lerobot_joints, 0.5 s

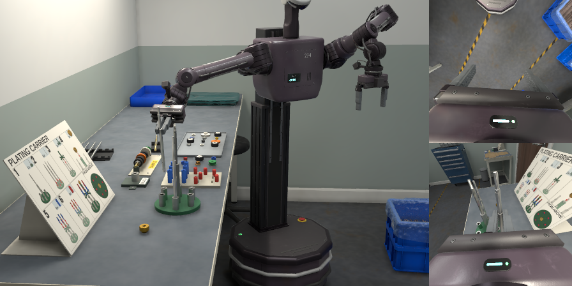R joints 103 18 101 88 44 -51 33, 467 -770 229, 75 -56 -35, -59 -80 0, 10. L joints 129 17 -118 90 -75 37 158, 506 77 231, 0 0 -100, 0 100 0, 110. Torso joints 650. Base. Camera 2021 -1296 659, -87 40 -28, 42 91 -1
{"right_j1.pos": 103.5, "right_j2.pos": 17.6, "right_j3.pos": 100.8, "right_j4.pos": 87.7, "right_j5.pos": 44.1, "right_j6.pos": -50.7, "right_j7.pos": 32.8, "right_grip.pos": 9, "left_j1.pos": 129.1, "left_j2.pos": 17.1, "left_j3.pos": -118.2, "left_j4.pos": 90.0, "left_j5.pos": -75.3, "left_j6.pos": 37.0, "left_j7.pos": 158.4, "left_grip.pos": 100, "t1.pos": 649.8, "forward.pos": 0.0, "left.pos": 0.0, "turn_left.pos": 0.0}

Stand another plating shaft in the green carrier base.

{"right_j1.pos": 105.7, "right_j2.pos": 21.7, "right_j3.pos": 115.6, "right_j4.pos": 74.9, "right_j5.pos": 21.3, "right_j6.pos": -46.8, "right_j7.pos": 39.0, "right_grip.pos": 0, "left_j1.pos": 129.1, "left_j2.pos": 17.1, "left_j3.pos": -118.1, "left_j4.pos": 90.0, "left_j5.pos": -75.3, "left_j6.pos": 37.0, "left_j7.pos": 158.5, "left_grip.pos": 100, "t1.pos": 649.8, "forward.pos": -0.1, "left.pos": 0.0, "turn_left.pos": 0.0}
